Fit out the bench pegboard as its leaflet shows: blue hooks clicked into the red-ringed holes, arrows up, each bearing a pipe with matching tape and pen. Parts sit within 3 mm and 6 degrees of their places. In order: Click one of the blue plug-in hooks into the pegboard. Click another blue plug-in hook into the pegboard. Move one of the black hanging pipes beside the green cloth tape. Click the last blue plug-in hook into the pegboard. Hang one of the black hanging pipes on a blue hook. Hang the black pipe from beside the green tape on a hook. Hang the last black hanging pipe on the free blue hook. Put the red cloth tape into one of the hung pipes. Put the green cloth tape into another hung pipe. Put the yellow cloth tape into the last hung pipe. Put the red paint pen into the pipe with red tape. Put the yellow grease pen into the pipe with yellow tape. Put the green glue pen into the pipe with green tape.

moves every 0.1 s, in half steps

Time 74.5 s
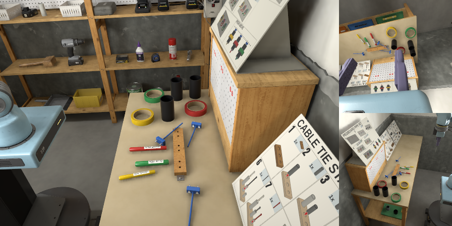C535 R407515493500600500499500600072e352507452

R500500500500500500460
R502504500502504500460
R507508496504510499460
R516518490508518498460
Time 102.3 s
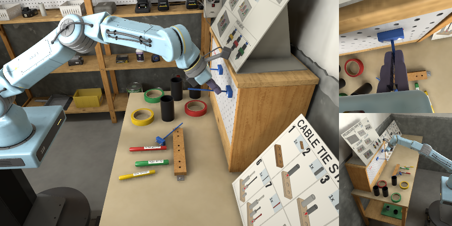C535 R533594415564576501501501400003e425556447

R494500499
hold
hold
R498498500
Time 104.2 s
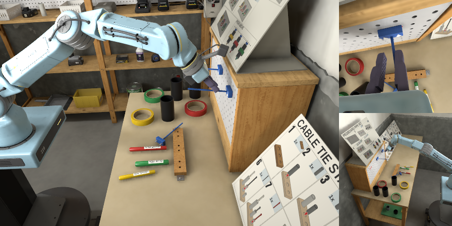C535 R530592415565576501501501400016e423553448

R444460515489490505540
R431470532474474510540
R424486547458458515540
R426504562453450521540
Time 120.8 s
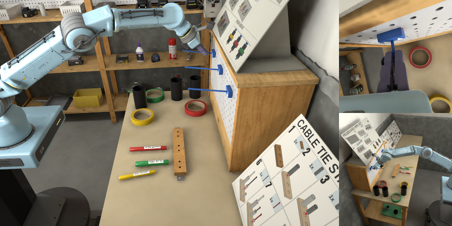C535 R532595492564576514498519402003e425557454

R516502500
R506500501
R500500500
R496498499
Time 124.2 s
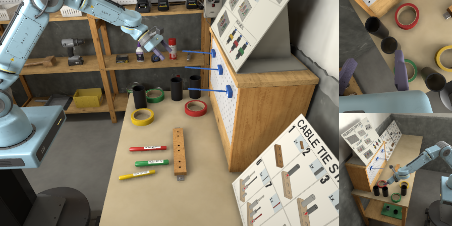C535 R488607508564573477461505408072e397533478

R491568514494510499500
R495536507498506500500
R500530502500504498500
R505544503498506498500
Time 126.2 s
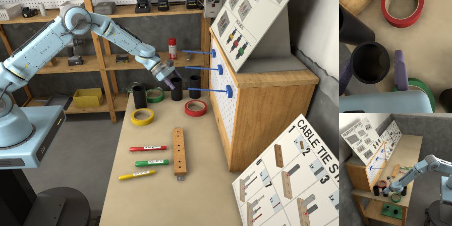C535 R499640505562571466451501413072e411556489

R503500503500500500460
R501500506500500500460
R501500506500500500460
R501500504500500500460
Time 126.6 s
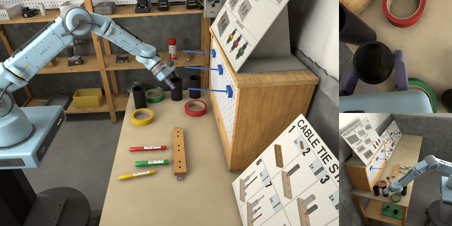C535 R499640506562571466451501413056e411556490

R500500500500500500490
R500500500500500500490
R500500500500502500490
hold
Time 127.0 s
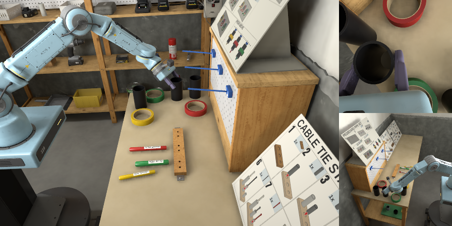C535 R499640506562571465451501413056e411556490

R500500500500500500500
hold
hold
R500488500
R500476500
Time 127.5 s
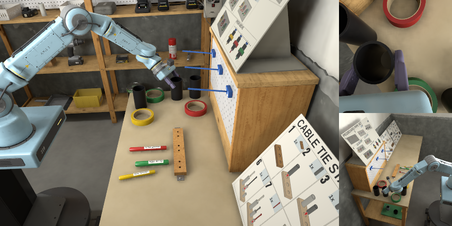C535 R499639506562571465451500413056e411556490

R497460495502504498500
R493450489507510494500
R489446480518524488500
R485452469528536479500e479460480
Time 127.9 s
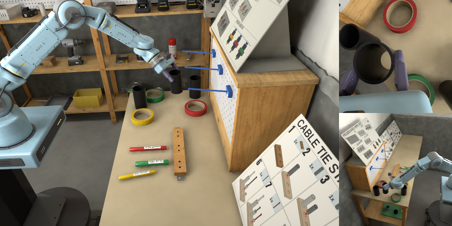C535 R497629503562570464441512420056e408550487

R481456459535546474500e475456481
R477454452537550473500
R474452448539550471500
R473454444539548471500
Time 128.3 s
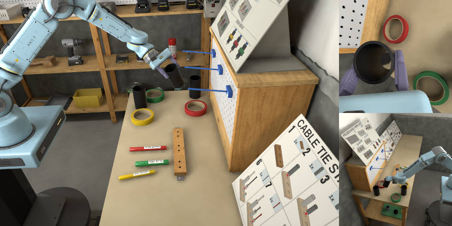C535 R492619492563567461424545454056e401540483

R473454443539548471500
R474458440537548471500
R475460442536548469500
R476460440538548467500
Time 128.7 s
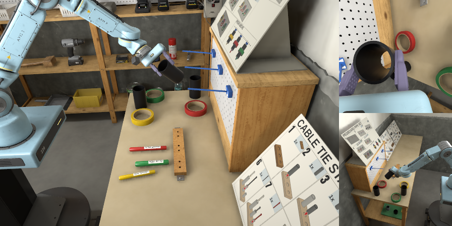C535 R487610479563565457428569498056e393530478

R478460439540548467500
R480462439540546467500
R485464440540546467500
R488468445538544467500
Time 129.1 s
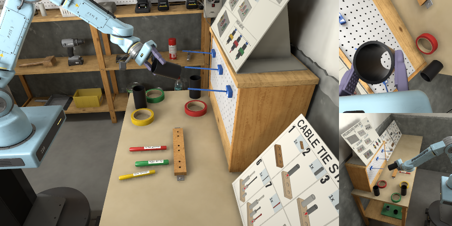C535 R483602466564562454454578542056e387524473

R494478462525532476500
R498490482513516487500
R501492487512514489500
R504490481515518486500
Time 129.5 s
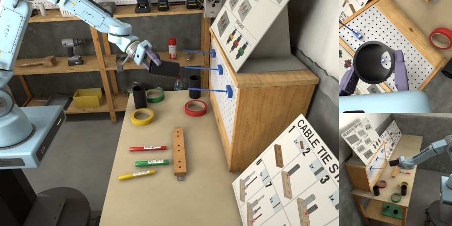C535 R482599461564561452471576558056e384522472

R513490477522524481500
R522492479523528476500
R515494486517518484500
R505496495505506495500
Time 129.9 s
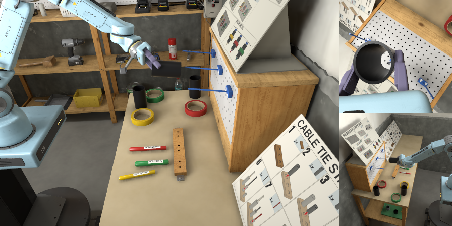C535 R485597458564559451489570571056e386523471

R500498498
hold
hold
hold
R512502499
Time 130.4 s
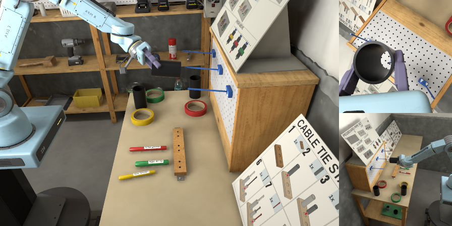C535 R485597458564559451490570571056e386523471

R528504498500498500500
R549508497
R560508501
R568510501
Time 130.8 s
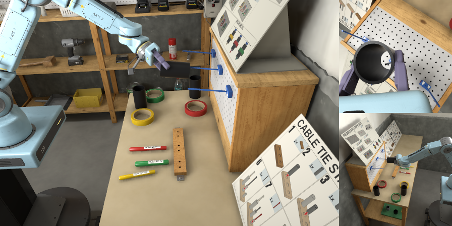C535 R494599457564559451489570571056e393527471

R570508501
R568508501
R566510502
R558514502
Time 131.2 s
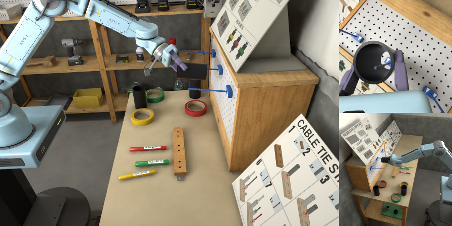C535 R509601457564559451489570571056e404536471

R545516500
R527512502
R515506501
R506504501
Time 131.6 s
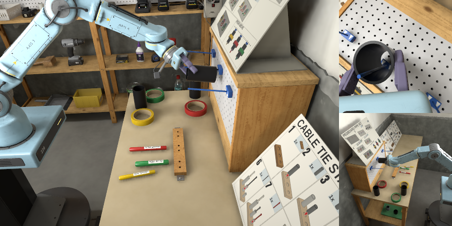C535 R516604458564559451489570571056e410542471

R504504501
hold
R500502500500500500516
hold
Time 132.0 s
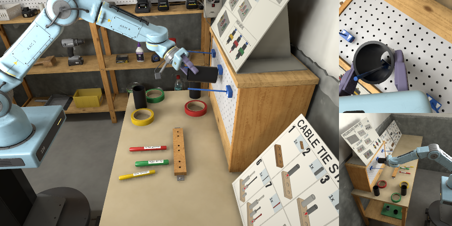C535 R517604458564559451489570571056e410542471

hold
hold
hold
R500502502
R499504504
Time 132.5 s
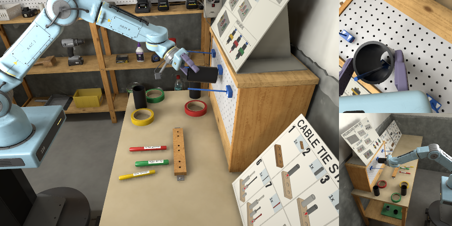C535 R517604458564559451489570571072e410542471

hold
hold
hold
R490492508
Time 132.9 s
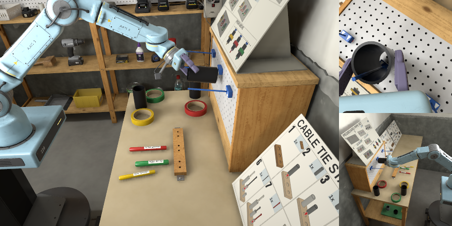C535 R517605458564559451489570571072e410543471

R477480517
R463464529
R454462535498500502500
R442472542497496515500
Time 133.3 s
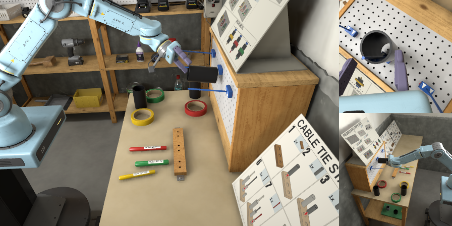C535 R510599464564559451489570570072e404537473

R431486550494490528500
R427502551494484538500
R424516554494482546500
R423526552494480548500
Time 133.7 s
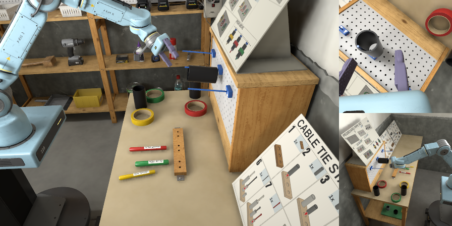C535 R494598474552572454464567565072e397531473

R420534557496478548500
R418536557498476546500
R418540555500476545500
R420544553502474545500
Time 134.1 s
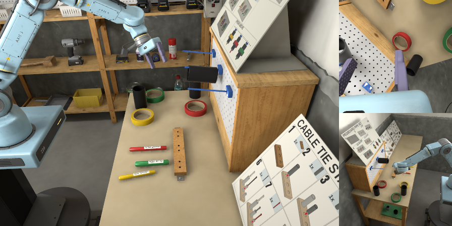C535 R477605486533585460434551554072e395529472

R420548553504472546500
R421552552506472546500
R426552547507474541500
R451536529507482529500
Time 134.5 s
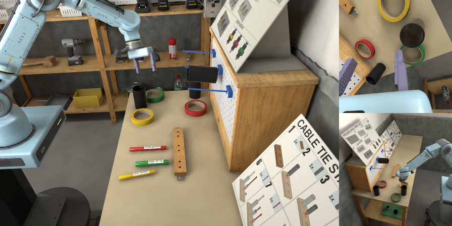C535 R460616497512594467411525539072e396530473

R474520514505490515500
R482518510505492513500
R474526514505488515500
R470540513509484521500
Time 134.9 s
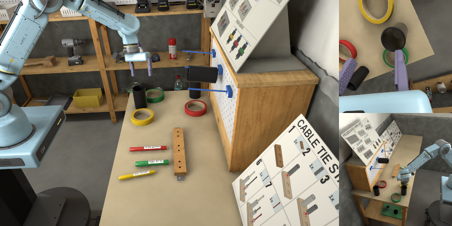C535 R455621500503596471406512532072e398531472

R470548511510482525500
R481536506506488517500
hold
hold
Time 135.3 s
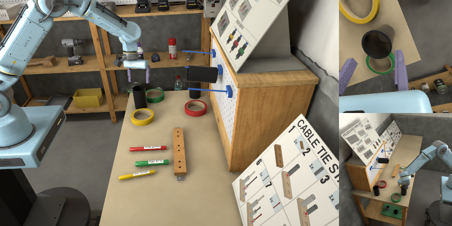C535 R450628502494597475403500524072e401534471

hold
R499520494
R497540488
R499548486
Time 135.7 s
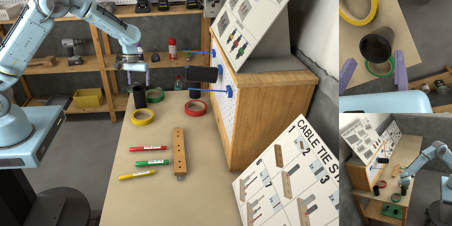C535 R450632501494597475403500524072e403535471

R499542488
R498534490
R499526494
R499516496
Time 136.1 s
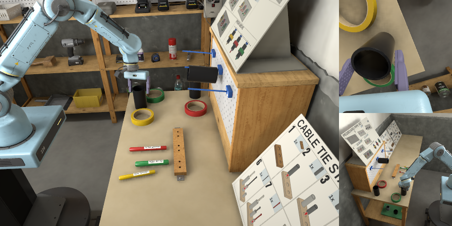C535 R450640499494597476403500524072e405538472

R502510498
R503504497
R505502497500500500460
R506500499500500500460
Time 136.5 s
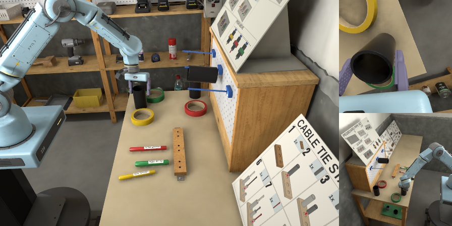C535 R450641498494597476403500524072e406538472

R506500499500500500460
R502500500500500500460
R500500500500500500490
R500500500500500500490
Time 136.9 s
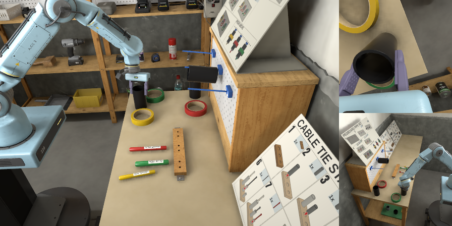C535 R451641498494597476403500524056e406539472

R500500500500500500490
hold
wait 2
R500488500
R500474500
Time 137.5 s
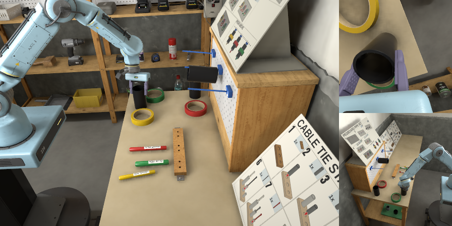C535 R451640498494597476403500525056e406538471

R498456500500502498500
R496444499501506494500
R492438500502514479500
R492438500505524466500
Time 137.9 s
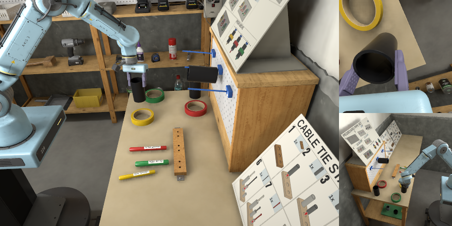C535 R450629498500597476405507530056e399531470

R492442502507532457500
R496444499510536453500
R500444500513536450500
R504444501516534451500
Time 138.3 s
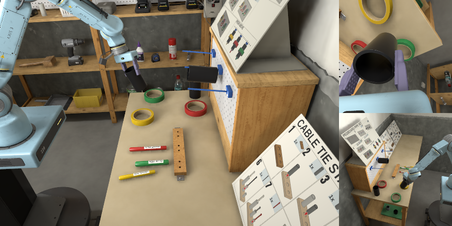C535 R449617498527594481423533554056e383520469

R513448501521534454500
R519452502523532456500
R527456500525530457500
R531460501526526459500e469490501
